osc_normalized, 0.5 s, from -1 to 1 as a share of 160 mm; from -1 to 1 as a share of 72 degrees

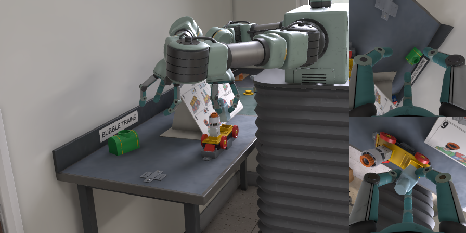R 337 56 119, -12 23 -97, -9 -97 -22, 33, tips 0 -22 145, 22 13 145, -22 14 145. L 458 300 201, 45 9 -89, 49 80 33, 71, tips 0 44 147, 37 -22 147, -37 -22 146. Base. Camera -212 1474 566, 44 -85 -29, -90 -44 -7

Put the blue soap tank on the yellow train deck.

[0.017, 0.021, -0.098, -0.036, 0.024, -0.005, 0.75, 0.000, 0.000, 0.000, 0.000, 0.000, 0.000, 0.000, 0.000, 0.000, 0.000, 0.000, 0.000, 0.000, 0.000, 0.000, -0.01, 0.000, 0.000, 0.000, 0.000, 0.000, 0.000, 0.000, 0.000, 0.000, 0.000, 0.000, 0.000]
